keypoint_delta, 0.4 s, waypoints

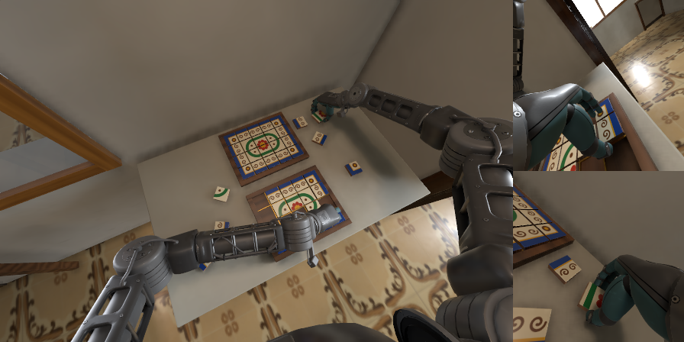R 277 702 564, -1 100 1, -60 -1 80, 46, tips 15 16 124, 24 77 126, 6 77 125, -10 40 60. L 223 686 107, 13 98 11, -88 17 -45, 58, tips 15 -10 124, 24 -83 125, 6 -83 125, -10 -40 66. Base. Head -19 67. Camera 733, 0 92 39, 100 0 0

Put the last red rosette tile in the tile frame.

R485472455501499516508501482t501507499i500496500m500496499r500500499 L450487495495501489489503516t500500500i500500500m500500500r500500500 B500500500
